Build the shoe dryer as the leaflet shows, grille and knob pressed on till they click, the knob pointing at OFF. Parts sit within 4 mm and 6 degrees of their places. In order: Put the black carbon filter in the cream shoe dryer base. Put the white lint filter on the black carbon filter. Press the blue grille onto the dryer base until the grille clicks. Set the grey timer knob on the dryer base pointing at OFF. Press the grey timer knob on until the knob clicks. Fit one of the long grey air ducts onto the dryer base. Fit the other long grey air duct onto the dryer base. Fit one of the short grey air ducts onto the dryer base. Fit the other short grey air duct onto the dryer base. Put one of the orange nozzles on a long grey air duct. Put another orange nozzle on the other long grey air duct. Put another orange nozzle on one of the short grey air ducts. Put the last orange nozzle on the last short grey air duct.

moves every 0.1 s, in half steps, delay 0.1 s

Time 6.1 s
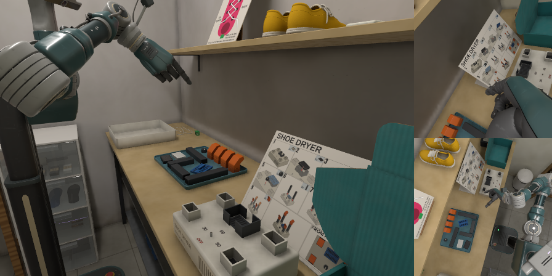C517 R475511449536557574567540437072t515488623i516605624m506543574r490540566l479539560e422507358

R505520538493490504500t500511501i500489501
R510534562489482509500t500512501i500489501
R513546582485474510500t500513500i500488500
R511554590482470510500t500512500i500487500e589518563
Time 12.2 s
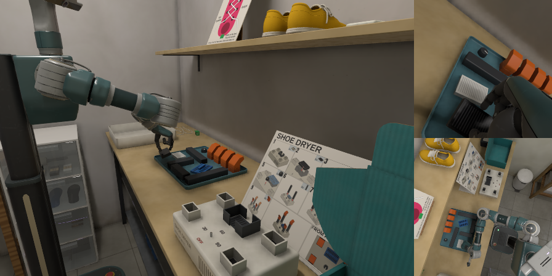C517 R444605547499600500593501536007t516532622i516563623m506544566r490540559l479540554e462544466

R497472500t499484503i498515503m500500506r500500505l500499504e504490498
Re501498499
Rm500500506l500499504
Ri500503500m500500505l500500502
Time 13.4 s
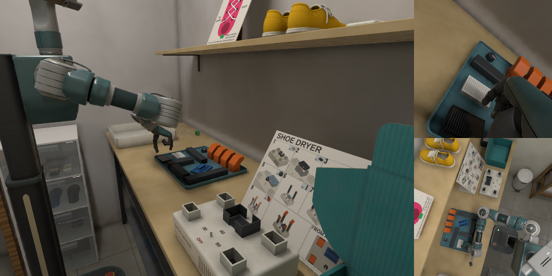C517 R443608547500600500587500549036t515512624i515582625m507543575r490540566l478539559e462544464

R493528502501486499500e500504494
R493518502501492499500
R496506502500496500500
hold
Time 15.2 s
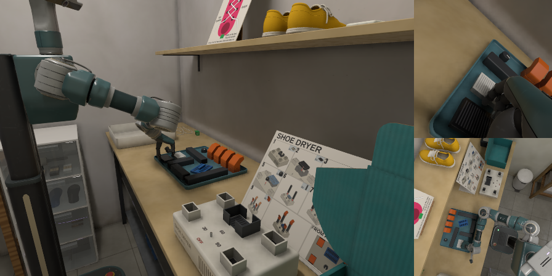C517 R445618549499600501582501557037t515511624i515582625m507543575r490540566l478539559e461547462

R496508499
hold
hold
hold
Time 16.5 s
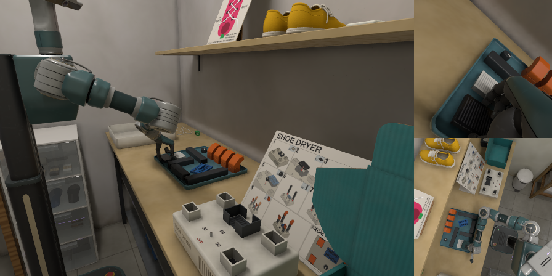C517 R444618549499600501582500557027t515518624i516576625m507543572r491540563l479539557e461548462

R497436500m500500497e514464502
R499428501t503530492i503470492m500500497r499500497
R499436501t503527494i503474494m500500497r499500497l500500498
R497454500t503521496i502479496m500500497l500500498
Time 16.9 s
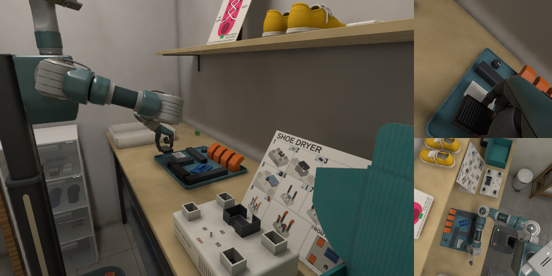C517 R444605549499600501582500557027t515518624i516576625m507543568r490540560l479540554e464541462

R497476500t502518497i500483497m500500497r500501498
Rt502515498i501485498m500500497r500501498l500501499
Rt501512498i501488498m500501498l500501499
Rt501511498i501489498r500501499
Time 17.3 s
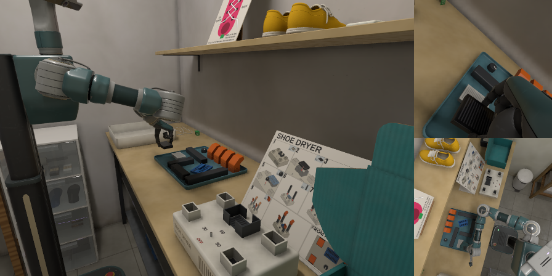C517 R444600549499600501582500557028t516517625i515577626m507544564r490541557l479541552e465538462

R501498493m500501499r500501499l500501499
R512496470t501516497i502484497r500502499
R525494444499502499500t501525495i503476495e520488444
R538494420497502500500t502532491i504469491e523482420
R542492407e523478403
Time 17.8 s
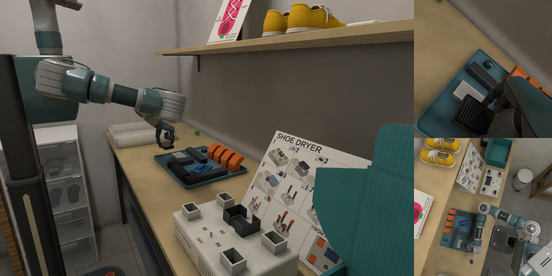C517 R447600543499600501582500557029t516517624i515577625m507545563r490542556l478542551e467537456

R543492403499502501500t502530492i503471492e517478395
R543490403t502528493i504473493e509476392
R543490406496502502500t502524495i504476495e503474390
R544490404t501519496i503481496e493474391
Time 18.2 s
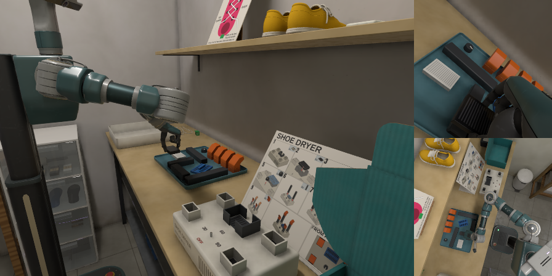C517 R457598522498600500583501556028t515518624i514576625m507545563r490543556l478542551e471532434

R546490405t500514498i501486498e484474389
R546490405497500500500t500512498i501487498e477470390
R546490405496502502500t500513498e470470395
R546490405496502502500t501516497i502485497e462472398
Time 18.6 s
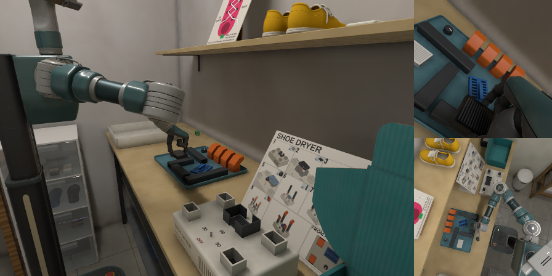C517 R467596501497600498583503555029t515517625i515577625m507545563r490543556l478542551e468526410

R546490405t501521496i502479496e454474404
R546490405496500499500t502525495i503476495e451470409
R547490404494502500500t502526494i503475494
R549490405t502525494i503476494
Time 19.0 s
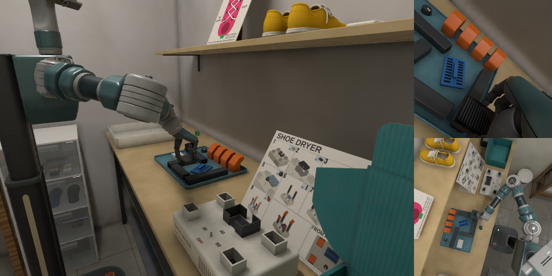C517 R478594481497600495584505554028t515517624i515576625m507545563r490543556l478542551e459520389

R546490405497502500500t502523495i502477495
R546490405t502522495i502478495
R546490405497502500500
R546490405t502521496i502479496
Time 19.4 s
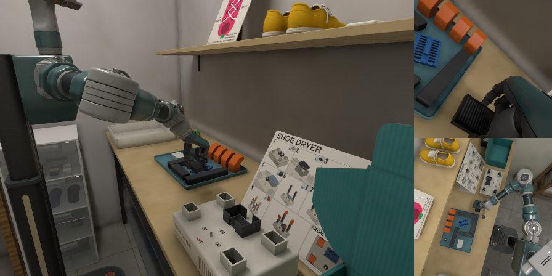C517 R488592460496600493585507553028t515518624i516577625m507545563r490543556l478542551e446517374

R546490405497500500500
R544490404494500500500
R544490404t502520496i502480496
R544490404497502500500
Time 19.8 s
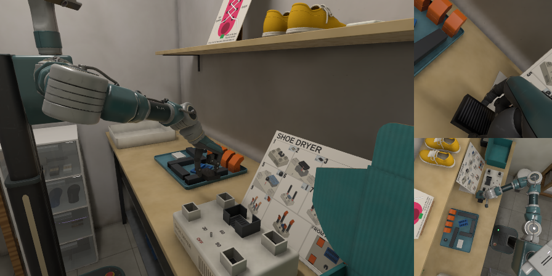C517 R499591439496600491585508552028t515518624i516577626m507545563r490543556l478542551e436515365

R544490404497502500500
R544490404i501480496
R543490406497502500500
R543490406496502502500
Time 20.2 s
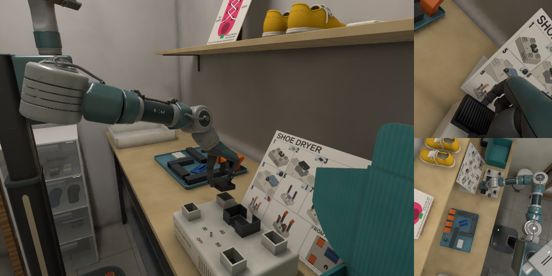C517 R509589418495599490585510551028t516518624i515577625m507545563r490543556l478542551e429513361

R543490406t501519496i502481496
R542492413497500500500t501518497i503482497
R531502433t501517497i503483497
R520508456t500516497i502484497
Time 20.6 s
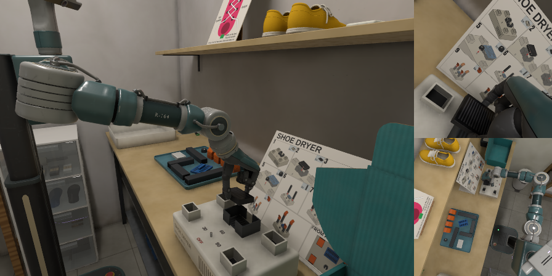C517 R519587398493599488586512550028t516517624i514577625m507545563r490543556l478542551e429513361

R508506480t501518497i502482497
Rt501521496i502480496
hold
R496498502t501520496
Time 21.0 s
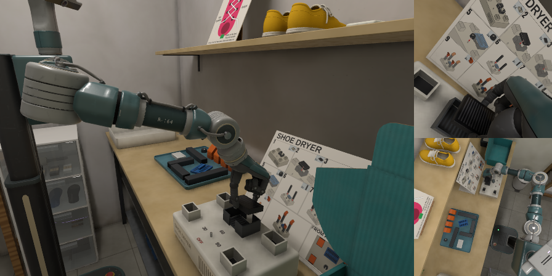C517 R522589392494599488586512550028t515517625i515577625m507545563r490543556l478542551e430513362

R494502500499502499500
R484510502
R479514502497504500500
R484514502
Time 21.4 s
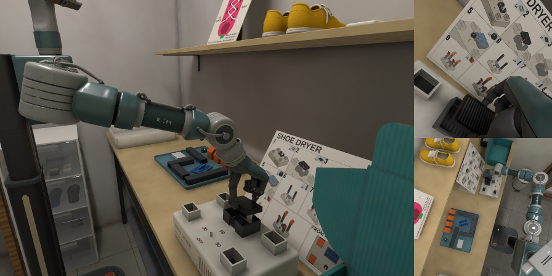C517 R521590392494599487586512549028t515518624i515577625m507545563r490543556l478542551e429513361

R493512499500500500500
R497510500
R497508500
R497504503
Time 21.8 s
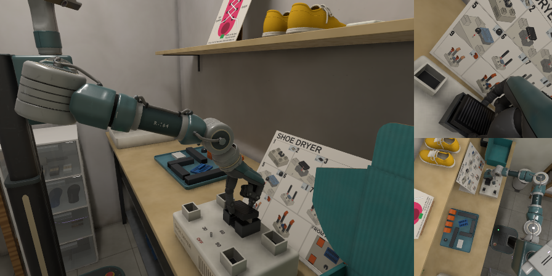C517 R520593391494599487587512548028t515518624i515577625m507545563r490543556l478542551e429513361

R497504506501500499500
R496506504507500496500
R494508500513500493500
R494508497514500491500
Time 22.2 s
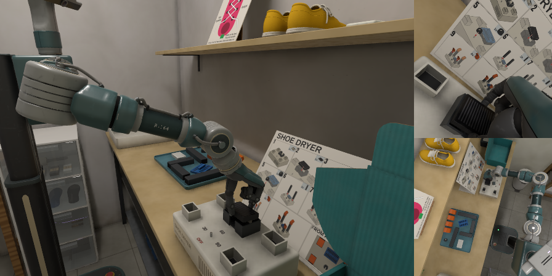C517 R520595392495599489587510549028t515517624i515577625m507545563r490543556l478542551e429513361

R494510497513500493500
R496510499513500493500
R496512499511502494500
R496516499
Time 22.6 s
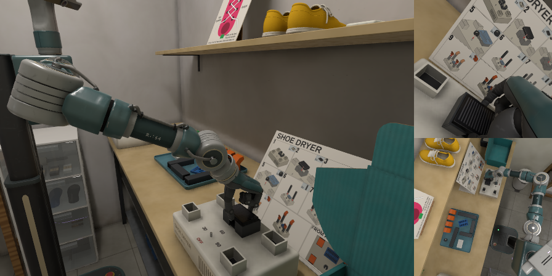C517 R519597392500600499587500549028t515518624i515577625m507545563r490543556l478542551e427513360

R496520499
R497518503
R497514503
R497510503
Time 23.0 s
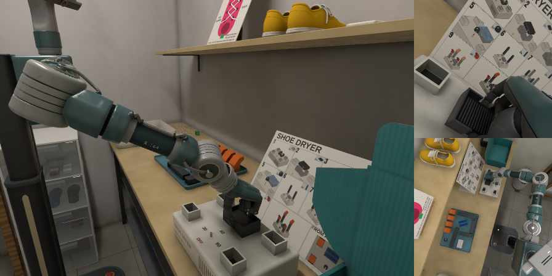C517 R519602391502600501587498549028t515518624i515577625m507545563r490543556l478542551e428514361

hold
hold
R496502502t501513498i501487498
Rt500503500i500497500
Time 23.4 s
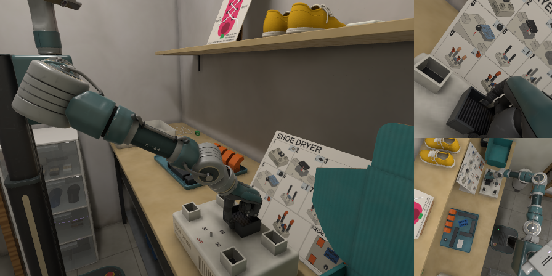C517 R519603391502600501587498548028t515518624i515577625m507545563r490543556l478542551e429514361

Rt500499500i500501500
Rt500498500i500501500
Rt500498500i500501500
Rt500497500i500502500
Rt500492500i500506500m500499503r500499502l500499501
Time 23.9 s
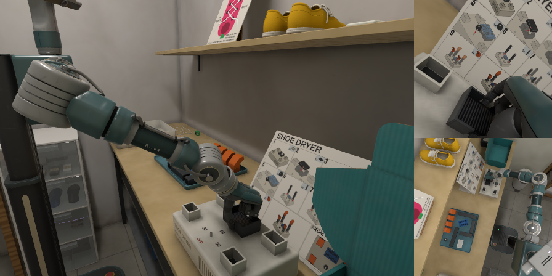C517 R520603391502600501587498549031t515516624i515579626m507545563r490543556l478542551e429514361

Rt500489500i500508500m500499506r500497503l501497503
Rt500488500i500505500r500498506l500498505
Rt500490500m500500506r500499504
R493492504i500499500m500500506r500500503l500500502
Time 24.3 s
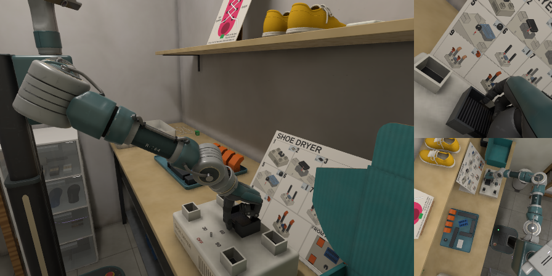C517 R520603391501600501587498548042t515508624i515586626m507544568r490540559l479539554e429514361

R492468509r500500502l501500502
R484444520499500499500t500502500r500500502
R466438548t500505500r500500502
R452444573497498500500r500500502l500500502
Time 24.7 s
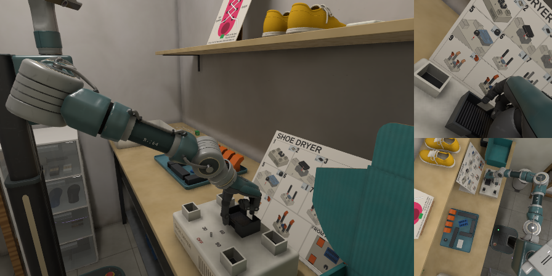C517 R518598393502600501587498549047t515502624i515586626m507544574r490540563l479539557e426513359

R448452586496498499500t500503500r500500502
R450462590496500499500l500500502
R451470595496500499500
R452478597496500499500
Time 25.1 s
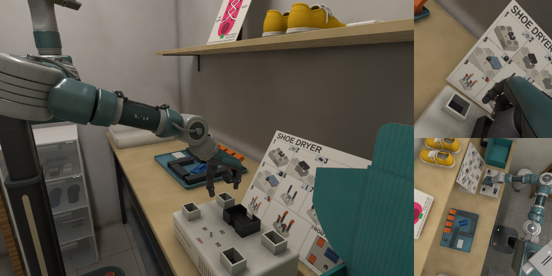C517 R508587409503600498587499549043t515507624i515586626m507544574r490540565l479539559e420510357

R453488602496500499500
R456498604496500499500
R462506604496500499500
R463514603494500497500
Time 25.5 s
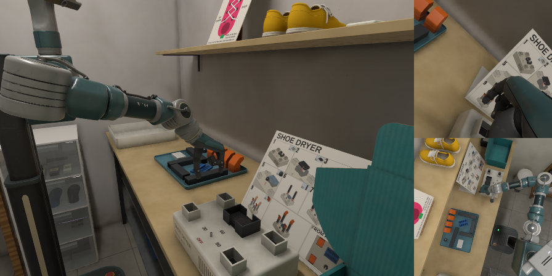C517 R498584431504600494587499549043t515507624i515586626m507544574r490540566l479539559e425512359

R464520604494500497500
R466524603497500497500e576524553
R469526603497500497500
R469526603496498496500
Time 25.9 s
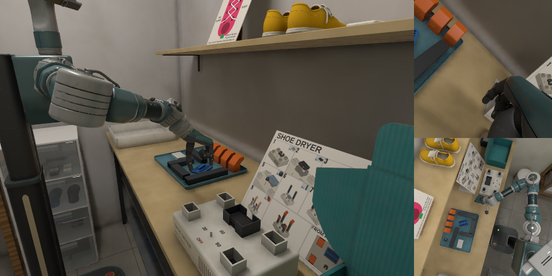C517 R491588452506599491587499549043t515507624i515586626m507544574r490540566l479539559e441517369

R467532601494498497500
R469530603
R469526603496500499500e562536595
R469524603494500497500e556532603
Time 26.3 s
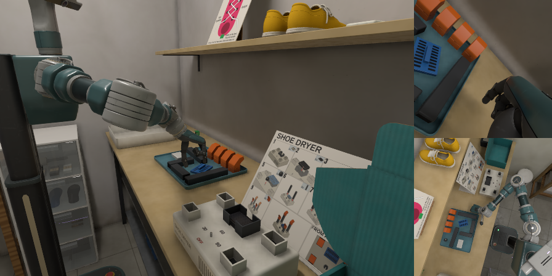C517 R485595474508599488586499550043t515507624i515586626m507544574r490540566l479539559e457525387

R469522603496498496500e545534606
R466520603497498497500e535534608
R464518604497500497500e527534611
R464516604496500496500e519530617
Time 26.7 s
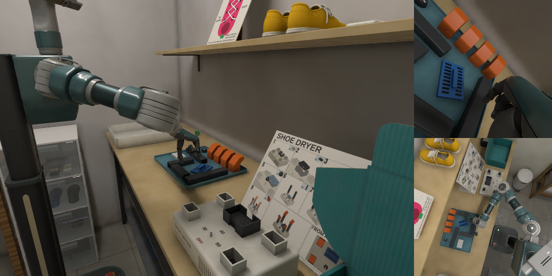C517 R479600496510598485586499551043t515507624i515586626m507544574r490540566l479539559e467532411

R466514603494498497500e509526616
R466512603494498497500e500524613
R464512604496500496500e492522613
R463514603496500496500e483520614
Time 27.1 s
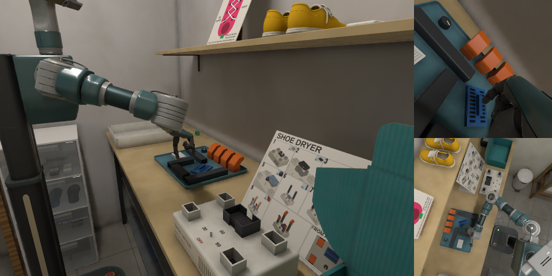C517 R472603518513597481586499552043t515507624i515586626m507544574r490540566l479539559e469538436

R463516603494500497500e475518614
R463516603493500496500e465516613
R466514603493500496500e455514611
R467514596493500496500e450510605
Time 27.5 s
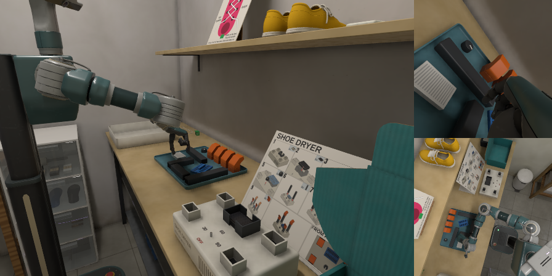C517 R465606540515596476586499551043t515507624i515586626m507544574r490540566l479539559e464542462

R472512579494500497500
R480508556494500497500e459514558
R489502529e475514526
Re492506506
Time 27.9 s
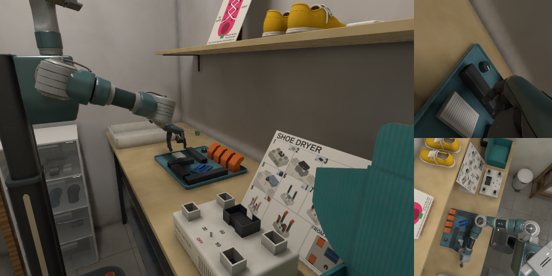C517 R460609557517594471586500551043t515507624i515586626m507544574r490540566l479539559e454544480

hold
hold
hold
R500516500501498499500e494520494
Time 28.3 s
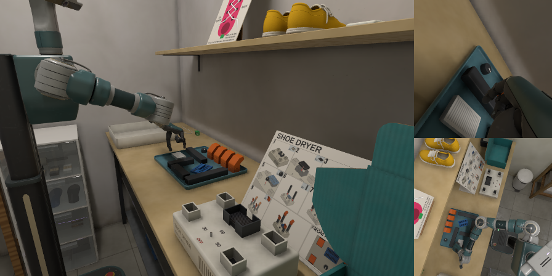C517 R459609558517594471586500551043t515507624i515586626m507544574r490540566l479539559e453545481

R500532500e486538492
R499538499e480544492
R499532501e480538492
R497528500e483528495
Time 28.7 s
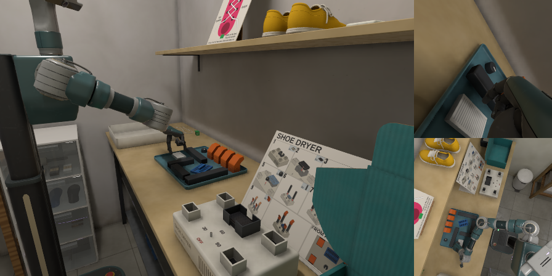C517 R459614558518594471585500552043t515507624i515586626m507544574r490540566l479539559e450551479

R499524499
R499514499
hold
R497500500
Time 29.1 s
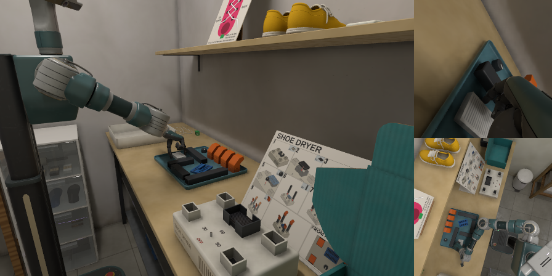C517 R460619558518594471585500552043t515507624i515586626m507544574r490540566l479539559e448556479

hold
Rt500502500i500498500
Rt500508500i500493500
Rt500501500i500497500
Rt501512499i501489499m500500499r500500499l500500499
Rt501524496i502477496m500500497r500500497l500500497
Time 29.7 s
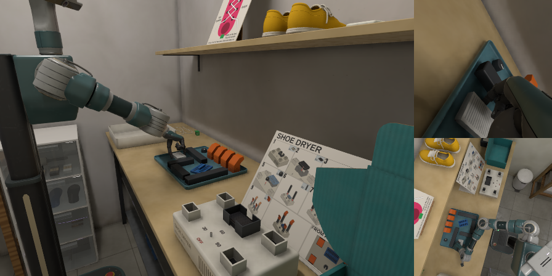C517 R459619558518594472585500552036t515511624i515581626m507544574r490540566l479539559e448556479

Rt502533492i503469492l501500497
R497496500t502530493i503472492m500500497r500500497
R497478500t503531492i504469491m500500497r500500497l501501498
R500458500m500500497l501500498
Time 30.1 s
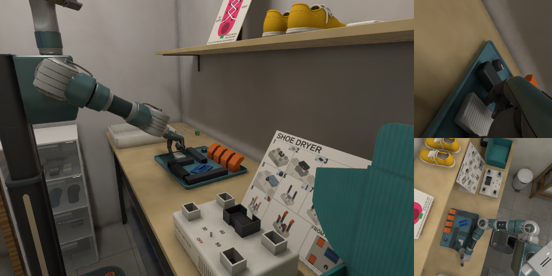C517 R459619559518594472585500552028t515518624i515576625m507544571r491540563l479539557e448556479

R500438500m500500497r500500497l500500498
R500428500t503528493i501472492m500500497r500500497l500500498
R497434500t503525494i501475494m500500497l500500498e520468500
R497448500500500500500t503523495i501478495m500500497r499501498l500501498
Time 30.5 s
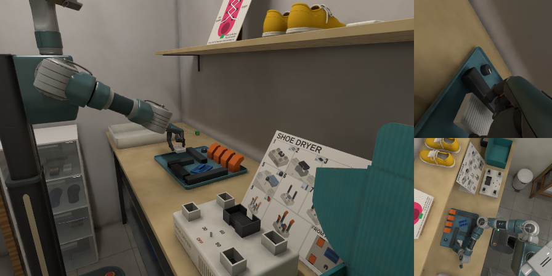C517 R460607559518594472585499552028t515517624i516576625m507544567r491540559l479539554e451551478

R497470500t502520496i502481496
Rt502517497i502484497m500501498r499501499l500501499
Rt501515498i502485498r500501499l500501499
Rt500514498i502487498
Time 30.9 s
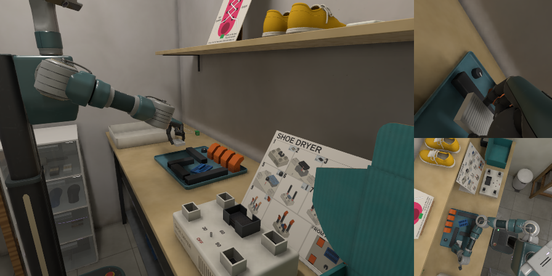C517 R459600559518594472585499552028t516517624i514576625m507544564r490541557l479540552e453548479

R500500494t501518497i502482497r500501499l500501499
R508496472t501521496i502479496r500501499
R517494444t501523495i502477495r500502499
R528492419500500497500
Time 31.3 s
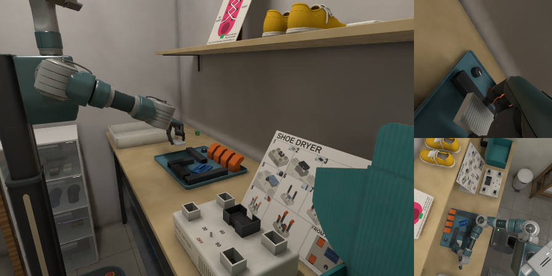C517 R460600556518594472585499552029t515517624i515576625m507545563r490542556l478542551e454548476

R533490404t501522496i503480496e542494410
R534490397500502497500t501520496i503481496e540490403
R534490397500502497500t501518497i503483497e533490402
R533492399e526490397
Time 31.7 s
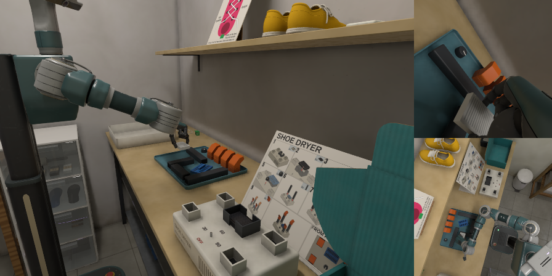C517 R467598537519594472586498552029t515517624i515576625m507545563r490543556l478542551e463547458

R533492399498500496500t501519496i502481496e520484398
R533492399t501521496i501480496e513482396
R533492399t501522495i501479495e506480395
R533492399499502499500i502478495e499478394
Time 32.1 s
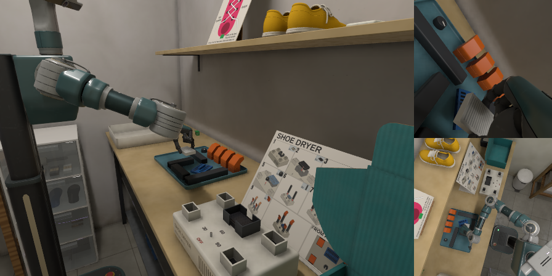C517 R475597515522594472586496552029t515517624i516576625m507545563r490543556l478542551e467544435

R534492400498502496500i502479495e492476393
R534490400t501521496i502480496e485470394
R536492399497500497500e478466393
R536492399498500496500t501519496i502481496e470462395
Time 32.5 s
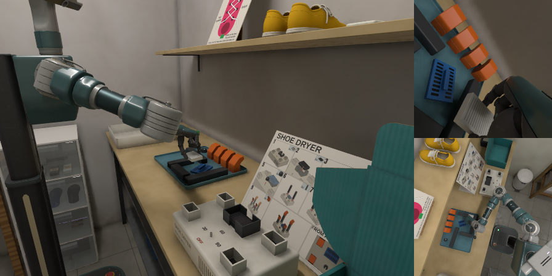C517 R483595493523593471586495551028t515517624i515576625m507545563r490543556l478542551e466539412

R534492400t501518497i502482497
R534490400t501517497i502483497
R536490399500502497500
R534490397498502496500t501516497i503484497
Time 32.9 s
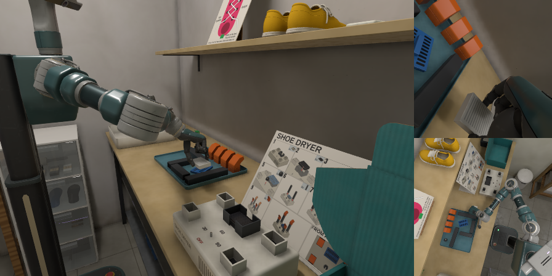C517 R491594471524593471586493551029t515517624i514576625m507545563r490543556l478542551e458531390

R534488400
R534488400500500497500
R533490399500500497500t501520496i502480495
R531490397498500496500t502524495i502476494
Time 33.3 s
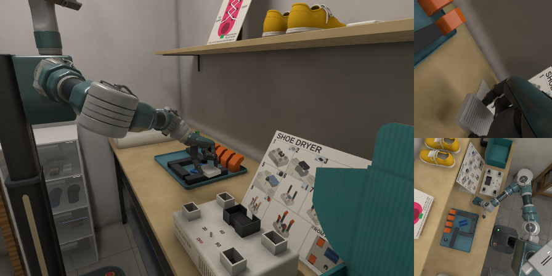C517 R499592449526592471586492550029t515517624i516576626m507545563r490543556l478542551e445523373

R531488397t502526494i502475493
R533488399500502497500t502527494i502474494
R533490399500502497500t502526494i502475494
R531492397500500497500t502525494i503476494
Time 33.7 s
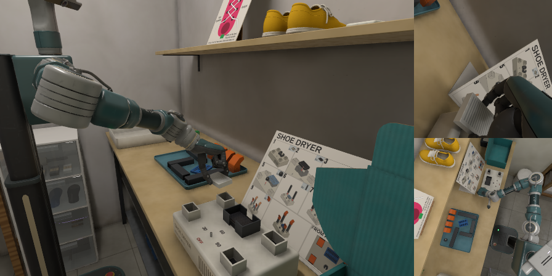C517 R507590426528591470586490550028t515517624i515576625m507545563r490543556l478542551e432515363

R531492397500500497500t502523495i503478495
R530492399498500496500t501521496i502480496e461484480
R530496404498500496500t501520496i501481496
R525506424t501519496
